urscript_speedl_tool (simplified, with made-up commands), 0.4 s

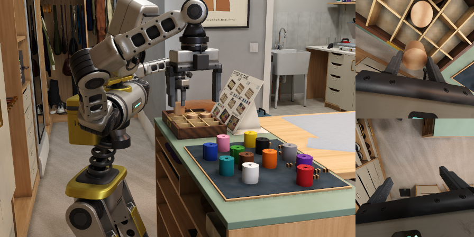R 39 212 1028, 0 100 0, 90 0 43, 110. L 4 454 2131, 0 100 -1, 59 -1 -81, 54. Base. Camera 602, 0 24 97, 100 1 0

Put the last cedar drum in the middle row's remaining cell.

right: speedl(in_tool([0.000, 0.000, 0.000, 0.00, 0.00, 0.00]), a=5)
right: rq_move(0)
left: speedl(in_tool([0.024, -0.060, 0.004, 0.00, 0.00, 0.00]), a=5)
left: rq_move(153)
set_base([0.000, 0.000, 0.000])
